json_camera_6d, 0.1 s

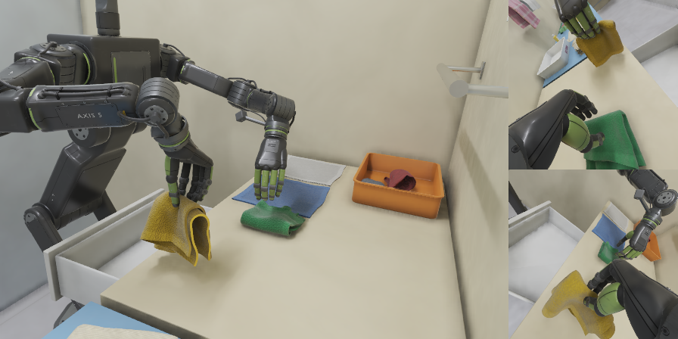R -149 58 749, -11 97 22, 43 -16 89, 6, tips 15 31 125, 23 51 126, 4 51 127, -12 48 122, -27 49 109. L 23 55 949, -5 92 39, 21 -37 91, 38, tips 15 -21 124, 21 -73 126, 4 -74 125, -13 -74 122, -27 -76 109. Base. Camera 1293, 5 -94 -34
{"right": {"position": [-0.149, 0.058, 0.749], "rotation": [-0.896, -0.195, 0.399, 0.430, -0.156, 0.889], "gripper": 0.006, "thumb": [0.015, 0.031, 0.125], "index": [0.023, 0.051, 0.126], "middle": [0.004, 0.051, 0.127], "ring": [-0.012, 0.048, 0.122], "little": [-0.027, 0.049, 0.109]}, "left": {"position": [0.023, 0.055, 0.949], "rotation": [-0.977, -0.123, 0.176, 0.209, -0.370, 0.905], "gripper": 0.038, "thumb": [0.015, -0.021, 0.124], "index": [0.021, -0.073, 0.126], "middle": [0.004, -0.074, 0.125], "ring": [-0.013, -0.074, 0.122], "little": [-0.027, -0.076, 0.109]}, "base": [0.000, 0.000, 0.000]}

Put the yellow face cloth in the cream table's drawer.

{"right": {"position": [-0.171, 0.050, 0.765], "rotation": [-0.899, -0.194, 0.392, 0.424, -0.166, 0.890], "gripper": 0.001, "thumb": [0.017, 0.053, 0.117], "index": [0.020, 0.039, 0.121], "middle": [0.005, 0.043, 0.122], "ring": [-0.012, 0.047, 0.122], "little": [-0.027, 0.049, 0.109]}, "left": {"position": [0.023, 0.055, 0.949], "rotation": [-0.977, -0.122, 0.176, 0.209, -0.370, 0.905], "gripper": 0.038, "thumb": [0.015, -0.020, 0.124], "index": [0.021, -0.073, 0.126], "middle": [0.004, -0.074, 0.125], "ring": [-0.013, -0.074, 0.122], "little": [-0.027, -0.076, 0.109]}, "base": [0.000, 0.000, 0.000]}
